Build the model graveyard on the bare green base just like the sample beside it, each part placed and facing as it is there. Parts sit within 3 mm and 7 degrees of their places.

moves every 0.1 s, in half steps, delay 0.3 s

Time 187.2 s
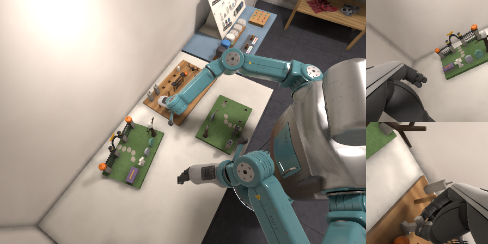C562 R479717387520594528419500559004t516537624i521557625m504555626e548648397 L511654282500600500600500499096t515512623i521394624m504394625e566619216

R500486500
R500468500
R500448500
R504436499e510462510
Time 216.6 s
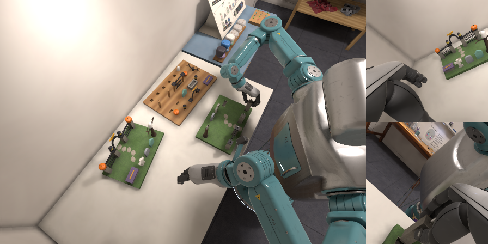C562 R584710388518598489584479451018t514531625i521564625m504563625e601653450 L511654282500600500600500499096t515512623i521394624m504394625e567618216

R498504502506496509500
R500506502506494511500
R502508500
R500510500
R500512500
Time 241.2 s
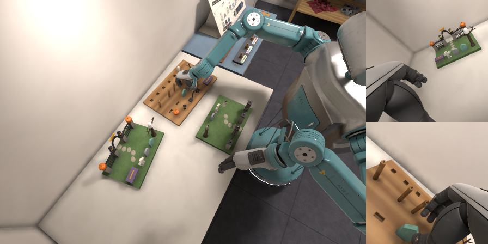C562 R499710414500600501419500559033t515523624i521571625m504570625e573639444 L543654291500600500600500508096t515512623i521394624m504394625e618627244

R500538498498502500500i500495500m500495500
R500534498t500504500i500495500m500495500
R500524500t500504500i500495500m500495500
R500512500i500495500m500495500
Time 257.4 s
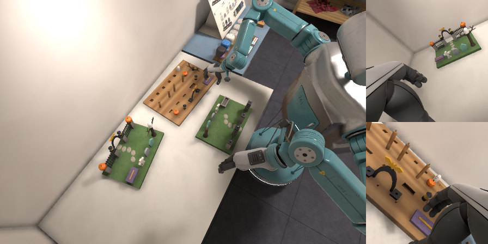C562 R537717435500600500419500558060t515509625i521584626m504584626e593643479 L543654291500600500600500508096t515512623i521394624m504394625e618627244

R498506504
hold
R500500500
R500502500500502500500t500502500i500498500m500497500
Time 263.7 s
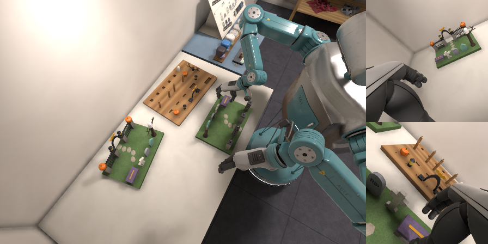C562 R551712397500600496410502543055t515512625i521582626m504581625e578640457 L544654291500600500600500508096t515512623i521394624m504394625e618627244

R395490478500480502500e489498471
R395494478500480502500
R395500478500480502500
R394502476502480502500
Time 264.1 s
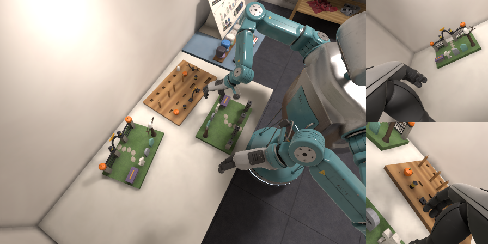C562 R531707393501600498405501531057t515511625i521583626m504583625e576639453 L543653291500600500600500508096t515512623i521394624m504394625e618627244

R394504476502480502500e481518446
R397510478500480502500
R399518480500482502500
R415532482500484502500
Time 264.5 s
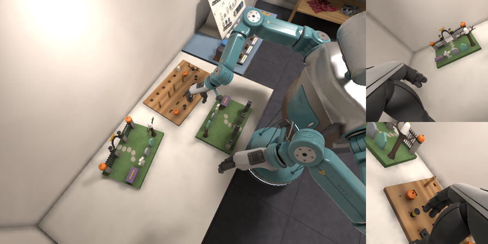C562 R509707388501600500402501517057t515511625i521583626m504583625e572642443 L543654291500600500600500508096t515512623i521394624m504394625e618627244

R436544485500488504500
R465546492
R488542497500498502500
R498526498
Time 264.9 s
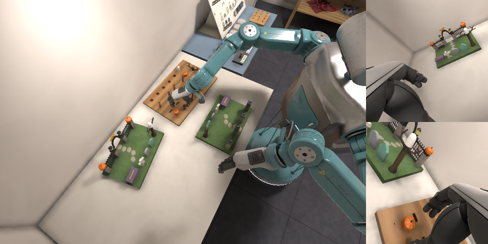C562 R489712384501600500400501504057t515511625i521583626m504583625e569651429 L543654291500600500600500508096t515512623i521394624m504394625e618627244

hold
R500502500
hold
hold
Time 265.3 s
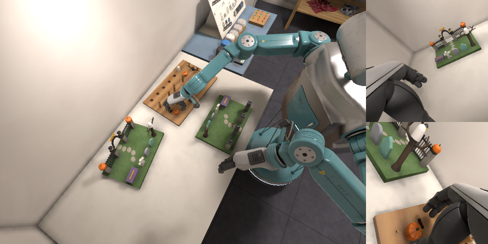C562 R487718384500600500400500503057t515511625i521583626m504583625e569655427 L543653291500600500600500508096t515512623i521394624m504394625e618627244

hold
R500520502t500506500i500496500m500495500
R500538502
R500542502t500506500i500496500m500495500
R500530500t500504500i500495500m500495500
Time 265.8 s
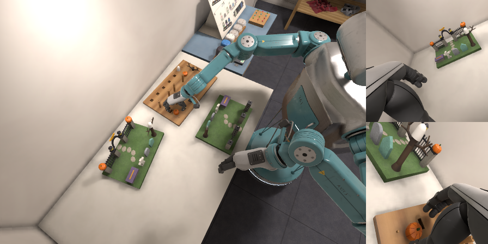C562 R487720384500600500400500503052t515513625i521581626m504580625e569656427 L544653291500600500600500508096t515512623i521394624m504394625e618627244

R502516500t500504500i500495500m500495500
Rt500504500i500494500m500495500
Rt500505500i500494500m500495500
Rt500505500i500494500m500495500
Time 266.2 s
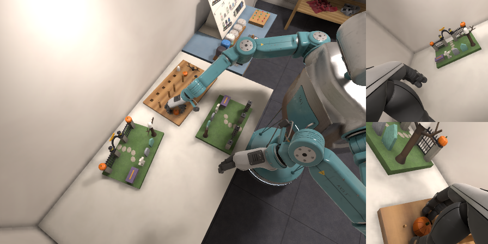C562 R487726384500600500400500503042t515518625i521576626m504575625e569660426 L543654291500600500600500508096t515512623i521394624m504394625e618627244

Rt500505500i500493500m500495500
Rt500505500i500493500m500495500
Rt500501500i500496500m500495500
Rt500503499i500497499m500499500
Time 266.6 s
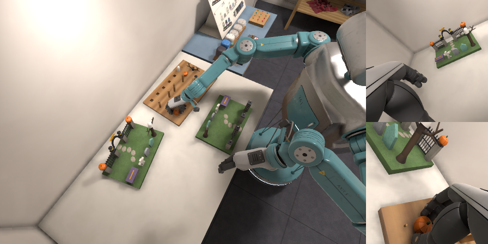C562 R487726384500600500400500503030t515524625i521569626m504568625e569660426 L543654291500600500600500508096t515512623i521394624m504394625e618627244

Rt501509498i500494498m500499499
Rt501515496i499491497m500498498
Rt502517496i499489497m501496498
hold
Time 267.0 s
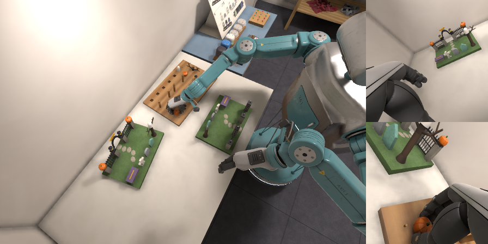C562 R487726384500600500400500503027t515524625i522566626m504566625e569660426 L543654291500600500600500508096t515512623i521394624m504394625e618627244

hold
R500484498e500484500
R500462498e498472504
R505436495e497458510
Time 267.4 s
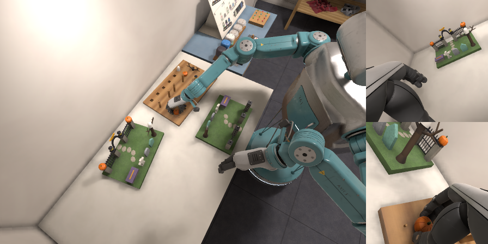C562 R488726384500600500400500503025t515526624i521566626m504566625e569660426 L543654291500600500600500508096t515512623i521394624m504394625e618627244

R513422490
R524416481
R537420471500502498500
R552426460
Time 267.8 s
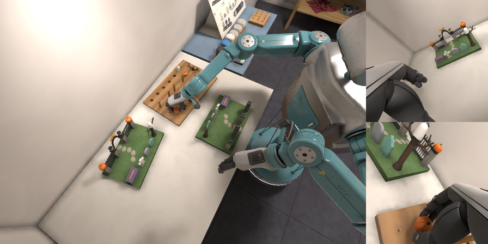C562 R489714383500600500400500503025t515526624i521566626m504566625e569652428 L543653291500600500600500508096t515512623i521394624m504394625e618627244

R563434450500502500500
R574446443500502500500e507450495
R579456438e506454483
R583468434500502498500e508462479
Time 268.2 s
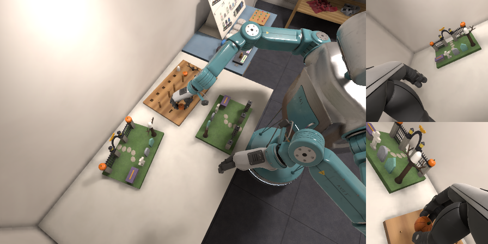C562 R501697374499600500400499505025t515526624i521566626m504566625e570642431 L543654291500600500600500508096t515512623i521394624m504394625e618627244

R583476434
R585482434500502500500
R586486431
R586492431502502498500
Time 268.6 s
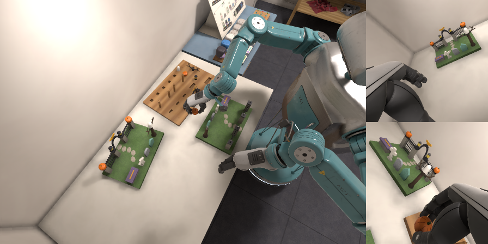C562 R518690360500600500400500506025t515526624i521566626m504566625e572634427 L543654291500600500600500508096t515512623i521394624m504394625e618627244

R584498432502502498500e509484442
R584504432500502498500e511486442
R585512434e507506441
R576530441500502500500e498544446
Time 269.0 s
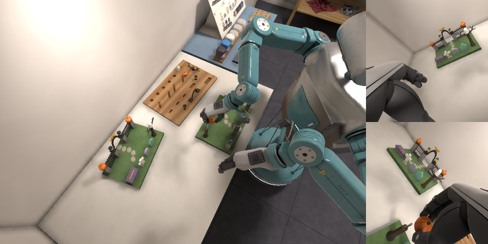C562 R536689346500600500400500507025t515526624i521566626m504566625e573630417 L543653291500600500600500508096t515512623i521394624m504394625e618627244

R561546450e492572451
R539548469e491574473
R518540486e493558489
R506524497e496532497
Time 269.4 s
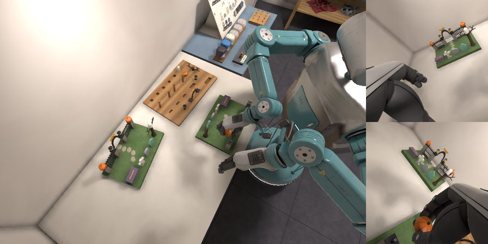C562 R551696334500600500400500508025t515526624i521566626m504566625e573637406 L543653291500600500600500508096t515512623i521394624m504394625e618627244

hold
R500500500
hold
R498500500
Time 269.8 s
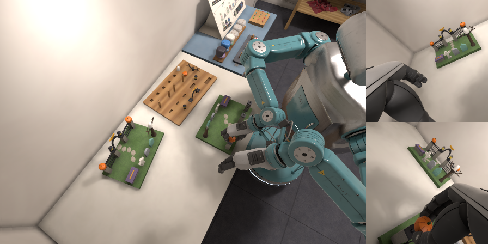C562 R552700333500600500400500509025t515526624i521566626m504566625e572645404 L543654291500600500600500508096t515512623i521394624m504394625e618627244

R498502500498502496500
R498506500493502495500
R500508500
R500510500
R500512500
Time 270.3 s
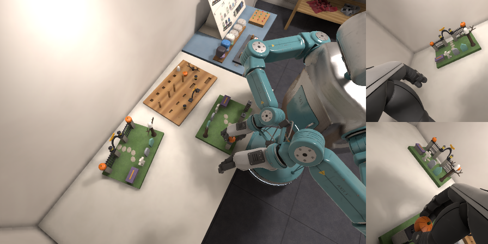C562 R552701333502600497400502509025t515526624i521566626m504566625e572646405 L543654291500600500600500508096t515512623i521394624m504394625e618627244

R500512500e498518502
R500512500e498524500
R500512500e498524502
R500512500
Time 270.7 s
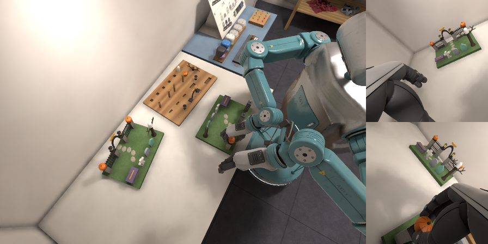C562 R552703333502600497400503509025t515526624i521566626m504566625e572648405 L543653291500600500600500508096t515512623i521394624m504394625e618627244

R500510500
R500512500
R500512500
hold
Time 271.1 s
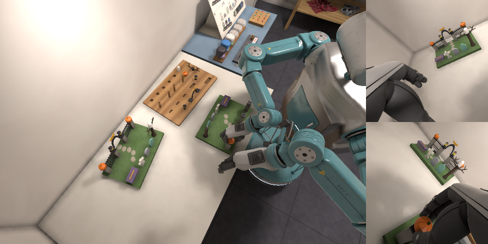C562 R552705333502600497400502509025t515526624i521566626m504566625e572652405 L543653291500600500600500508096t515512623i521394624m504394625e618627244

hold
Rt502512497i500492498m500497499
R500500500t501504500i500497500m500499500
R500498500t500499500i500501500m500501500
Rt500499500m500501500
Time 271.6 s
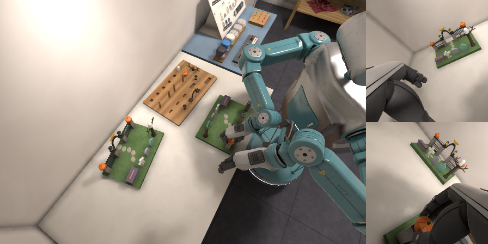C562 R552707333502600497400502509025t515525624i522566626m504566625e572652405 L543654291500600500600500508096t515512623i521394624m504394625e618627244

R500496500t500499500i500502500m500502500
R498492500t500498500i500502500m500503500
R500476500t500495500i500507500m500506500
R498462504t500490499i499512499m500511500
R492454519500498500500t500489499i499513499m500512500
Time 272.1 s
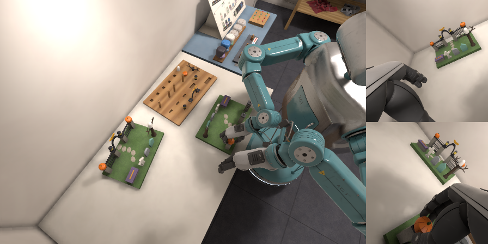C562 R552706333502600497400502509031t515523625i522568626m504569625e572652405 L543654291500600500600500508096t515512623i521394624m504394625e618627244

R481458543t500492500
R468470572500496500500i500504500
R459484594500494500500e490488600
R454494604502492500500e497490609
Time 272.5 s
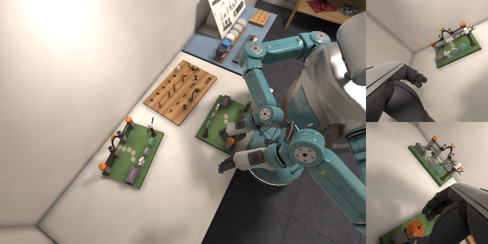C562 R550697337502600497400502508055t515512624i521582625m504582625e571648410 L543653291500600500600500508096t515512623i521394624m504394625e618627244

R454498606502492500500e505498608
R454500606502492500500e513500607
R454500606500492500500
R454500604500492502500
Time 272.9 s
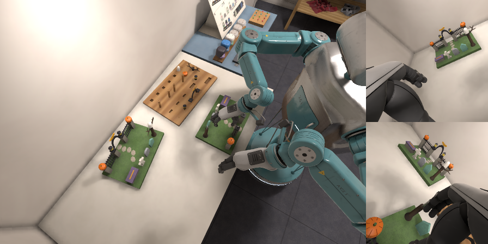C562 R541695358502600498400502503058t515510625i521583625m504583625e570646432 L543653291500600500600500508096t515512623i521394624m504394625e618627244

R456500604500492502500
R454500606502492500500
R454500606502492500500e540502582
R454502606500492500500
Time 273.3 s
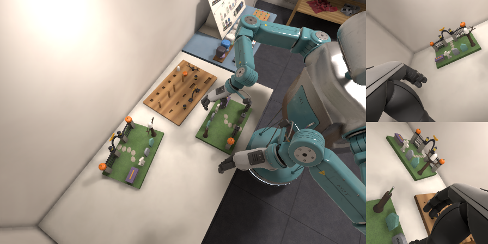C562 R533695377501600498400501498058t515510625i521583625m504583625e575648453 L543654291500600500600500508096t515512623i521394624m504394625e618627244

R454502606500492502500
R454506606502492502500
R454508606502492502500
R454512604500492500500e533506538
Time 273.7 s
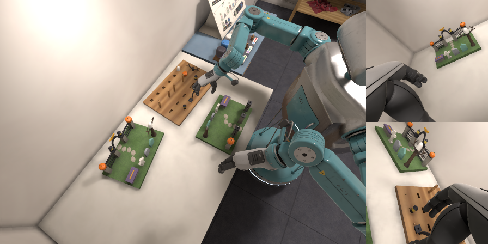C562 R522695403501600499400501491058t515510625i521583625m504583625e584649469 L543654291500600500600500508096t515512623i521394624m504394625e618627244

R454514604500492500500e528504531
R454518604500492502500
R456526602502492502500
R457536598502492502500
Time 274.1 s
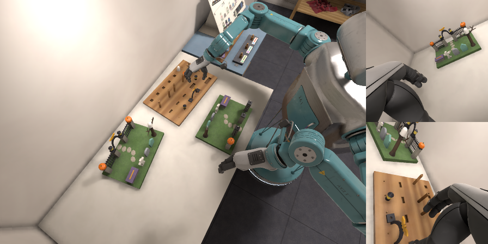C562 R512697425501600499401501485058t515510625i521583625m504583625e591651477 L543654291500600500600500508096t515512623i521394624m504394625e618627244

R462546587502494502500
R472556566500494502500
R481562543
R490560521
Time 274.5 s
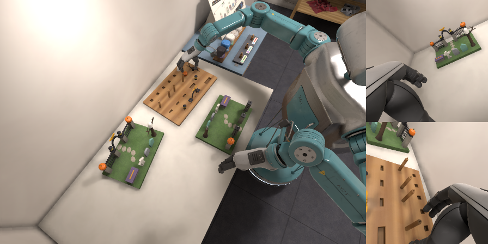C562 R503705445500600500402500480058t515510625i521583625m504583625e593655480 L543653291500600500600500508096t515512623i521394624m504394625e618627244

R497548508502498500500e497512494
R500526500
R500508498
hold
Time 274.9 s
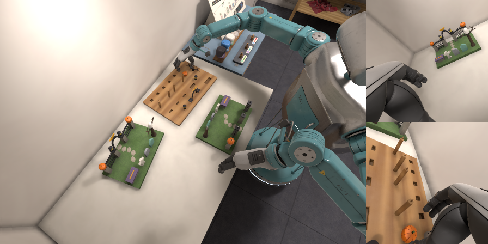C562 R501717451500600500403500477058t515510625i521583625m504583625e592660479 L543653291500600500600500508096t515512623i521394624m504394625e618627244

hold
R500520500t500504500i500497500m500497500
R500538500498500500500t500506500i500495500m500495500
R500540500i500495500
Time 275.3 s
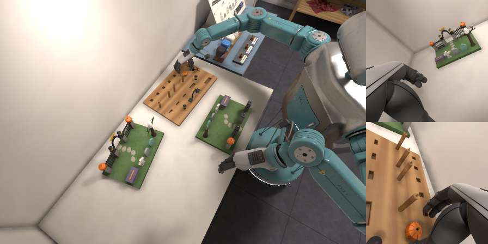C562 R500718451500600500403500477058t515510625i521583625m504583625e592660478 L543654291500600500600500508096t515512623i521394624m504394625e618627244

R500528500t500504500i500495500m500495500
R500516500t500504500i500495500m500495500
Rt500504500i500495500m500495500
Rt500504500i500495500m500495500
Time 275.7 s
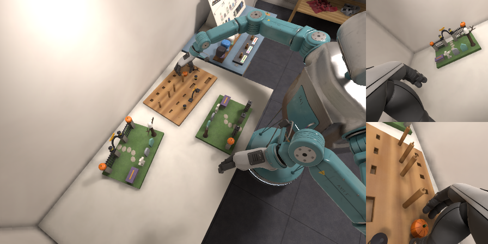C562 R500725451500600499403500477047t515516625i521577625m504577625e592663478 L543654291500600500600500508096t515512623i521394624m504394625e618627244

Rt500504500i500495500m500495500
Rt500504500i500495500m500495500
Rt500505500i500495500m500495500
Rt500505500i500495500m500495500
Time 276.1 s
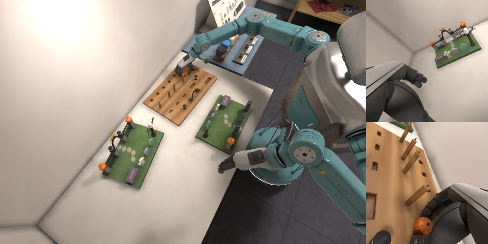C562 R500726451500600500403500477035t515521625i521571625m504571625e592663477 L543653291500600500600500508096t515512623i521394624m504394625e618627244

Rt500502500i500495500m500495500
Rt500504499i500499500m500499500
Rt500510498i500496499m500499499
Rt501516496i500493498m500497498
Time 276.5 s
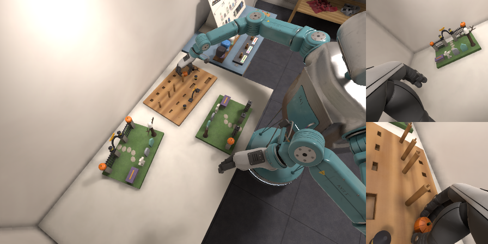C562 R500726451500600500403500477028t515523625i521566626m504566626e592663477 L543654291500600500600500508096t515512623i521394624m504394625e618627244

Rt501515496i500492497
Rt501515496i500490497m500493498
hold
R500496500
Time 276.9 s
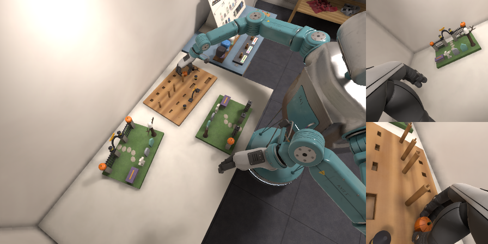C562 R500726451500600500403500477025t515526624i521566625m504567625e592663477 L543654291500600500600500508096t515512623i521394624m504394625e618627244

R500480500
R500460500
R500434500
R504416498500496500500
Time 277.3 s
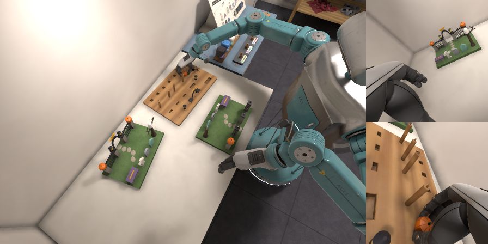C562 R500724451500600500403500477025t515526624i522565625m504566625e592663478 L543654291500600500600500508096t515512623i521394624m504394625e618627244

R517416488500486500500e512464515
R531430476500476500500
R550446464500468500500
R565460452500464500500
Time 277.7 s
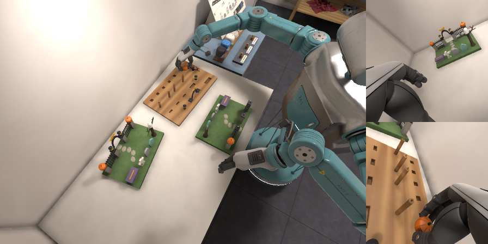C562 R503707450500600500404499471025t515526624i522565625m504566625e593657480 L543654291500600500600500508096t515512623i521394624m504394625e618627244

R572470445500462500500
R574480441500460498500
R574486441500460498500
R574490443500460498500
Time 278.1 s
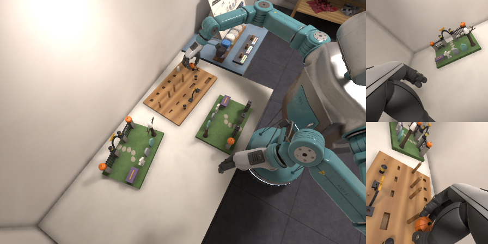C562 R516699440499600500415499447025t515526624i522565625m504566625e600654485 L543653291500600500600500508096t515512623i521394624m504394625e618627244

R572494445500460498500
R572496445498460498500
R570498445498460498500e511496507
R570498445500460500500
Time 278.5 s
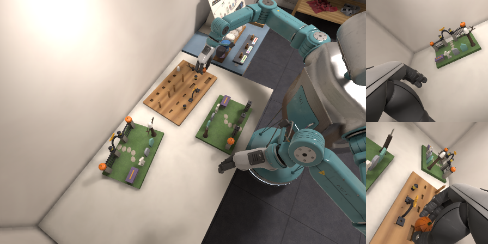C562 R531697428499600500434500425025t515526624i522565625m504566625e604654488 L543653291500600500600500508096t515512623i521394624m504394625e618627244

R570498445500460500500
R570500445500460498500
R570500445500460498500
R572500445500460500500
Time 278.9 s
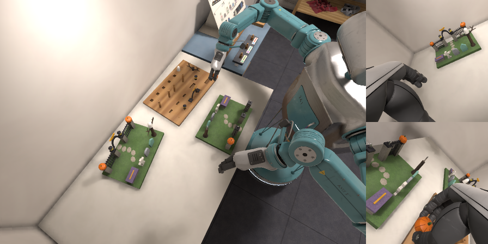C562 R546696416499600500458500409025t515526624i522565625m504566625e605654489 L543654291500600500600500508096t515512623i521394624m504394625e618627244

R572500445500460500500
R574500443500460498500
R576500441498460498500e474496481
R577500440498460498500
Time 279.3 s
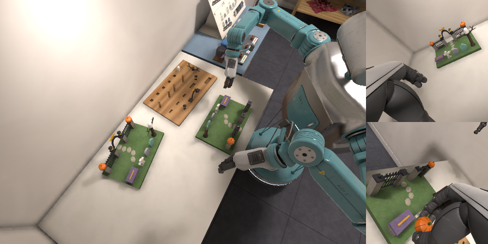C562 R560696406499600500483500401025t515526624i522565625m504566625e603654488 L543654291500600500600500508096t515512623i521394624m504394625e618627244

R577504440500460500500
R574510443500464500500
R557516455500472498500
R535520472500482498500
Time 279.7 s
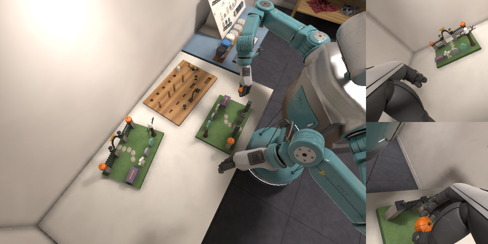C562 R576696394499600500512500401025t515526624i522565625m504566625e597654483 L543653291500600500600500508096t515512623i521394624m504394625e618627244

R517514488
R506506497498496500500
hold
R498500500500500500500
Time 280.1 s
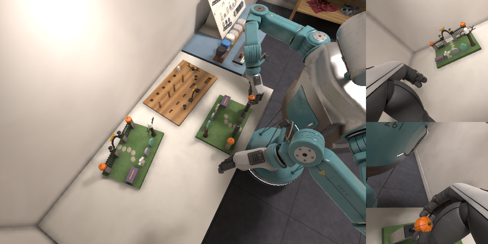C562 R585700387500600500526500404025t515526624i522565625m504566625e592656479 L543654291500600500600500508096t515512623i521394624m504394625e618627244

hold
hold
hold
R502502502504500500500
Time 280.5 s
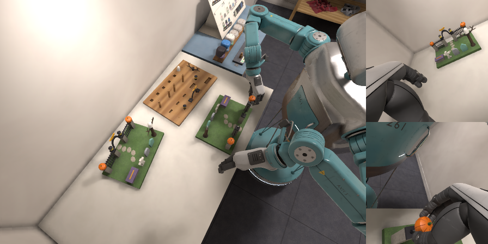C562 R585700387500600499527500404025t515526624i522565625m504566625e592656479 L543654291500600500600500508096t515512623i521394624m504394625e618627244

R502506504506500501500
R500508502
R500510500
R500512500
R500512500t502514497i498491498m501493497
